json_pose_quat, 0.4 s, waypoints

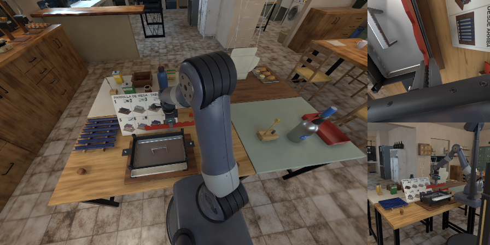R 469 158 199, 0 0 -100, 100 0 0, 5. Base. Head -8 52. Camera 16 143 793, 61 -9 -79, -14 -99 0
{"arm": {"position": [0.469, 0.158, 0.199], "rotation": [0.001, -0.708, -0.706, -0.002], "gripper": 0.005}, "base": [0.000, 0.000, 0.000], "head": [-0.139, 0.908]}

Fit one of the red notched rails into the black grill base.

{"arm": {"position": [0.467, 0.230, 0.191], "rotation": [0.010, -0.709, -0.705, -0.014], "gripper": 0.000}, "head": [-0.139, 0.910]}
